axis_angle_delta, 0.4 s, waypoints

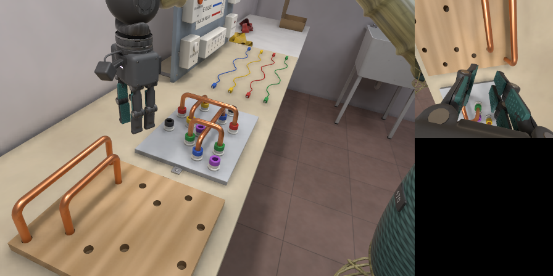R 732 115 160, 0 -1 -100, 93 -36 0, 34. Camera 415 516 479, 29 -76 -58, -89 -43 12

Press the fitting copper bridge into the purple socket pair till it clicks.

position: 1.4 12.2 -1.7; rotation: 0.00 -0.01 1.00 24.9
